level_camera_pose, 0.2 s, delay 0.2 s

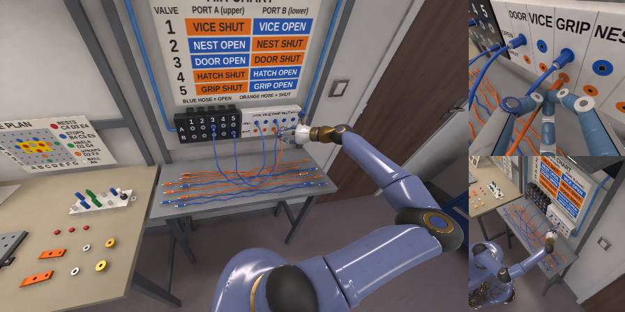R 215 411 632, -69 39 61, 72 48 50, 1, tips 0 -6 147, 7 6 147, -7 7 148. Base. Head -10 41. Camera 617, 0 66 75, 100 0 0
R554603408431539561572548550001t500500500i500500500m500500500 B500500500 E500500

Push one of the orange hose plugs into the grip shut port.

Rt500512493i500499500m517487489
